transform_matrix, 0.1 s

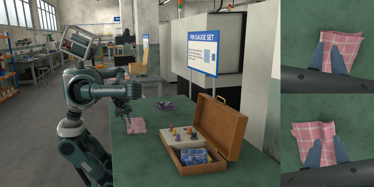R 298 -102 71, 26 1 -97, -96 -6 -26, 25. L 304 131 70, 26 1 -97, 97 -4 26, 16. Base. Camera 208 -1462 634, 13 96 -26, 99 -15 -5
right matrix: 0.059 -0.965 0.257 0.298 -0.998 -0.058 0.012 -0.102 0.003 -0.257 -0.966 0.071; gripper: 0.025
left matrix: 0.032 0.966 0.258 0.304 0.999 -0.036 0.012 0.131 0.021 0.257 -0.966 0.070; gripper: 0.016
base: 0.000 0.000 0.000

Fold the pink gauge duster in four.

right matrix: 0.206 -0.950 0.236 0.300 -0.978 -0.205 0.030 -0.094 0.020 -0.237 -0.971 0.084; gripper: 0.050
left matrix: 0.145 0.961 0.234 0.310 0.989 -0.148 -0.005 0.142 0.030 0.232 -0.972 0.083
